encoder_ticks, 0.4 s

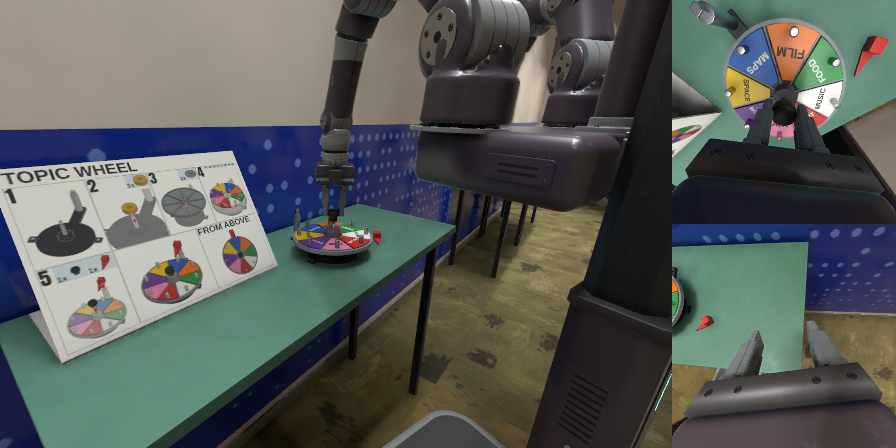R joints 33 25 49 85 89 33 34, 480 -315 186, 54 31 -79, 50 -87 0, 62. L joints -9 37 39 83 -1 21 158, 442 130 118, 0 1 -100, -53 -85 0, 32. Torso joints 788. Base. Camera -227 595 361, 77 -55 -32, -57 -82 3
2423,2338,2608,3016,3066,2427,2434,62,1946,2472,2489,2995,2036,2287,3846,32,788,0,0,2048

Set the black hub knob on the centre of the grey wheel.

2423,2337,2608,3016,3066,2427,2433,62,1945,2490,2494,2985,2028,2273,3855,23,788,0,0,2048
